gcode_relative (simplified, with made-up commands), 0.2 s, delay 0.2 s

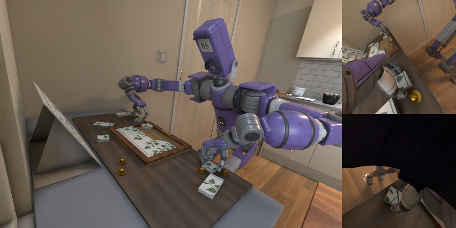R 447 -314 43, 0 0 -100, -56 83 0, 56, tips 15 11 124, 24 82 125, 6 83 125, -10 40 66. L 376 246 30, 0 0 -100, -15 99 0, 54, tips 15 -12 125, 24 -81 126, 7 -81 126, -10 -40 66. Base. Camera 838 597 383, -54 -79 -30, -84 54 11

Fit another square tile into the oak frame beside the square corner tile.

T1 G91 G1 X0.0 Y0.0 Z0.0 A0.0 B0.0 C0.0 S56.1
T2 G91 G1 X0.3 Y0.0 Z-1.3 A0.0 B0.0 C0.0 S53.7
